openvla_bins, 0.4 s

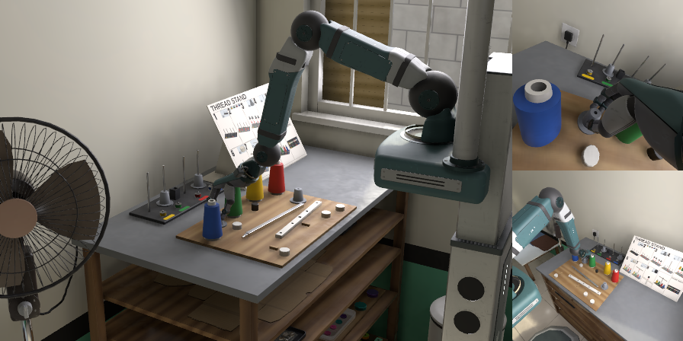R -107 123 2019, -23 97 12, -70 -25 67, 19, tips 15 30 124, 24 64 125, 6 65 125. Base. Camera 846, 0 -94 -34

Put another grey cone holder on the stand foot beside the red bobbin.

111 86 150 128 137 131 11 128 125 129 128 130 128 129 129 129 128 128 128
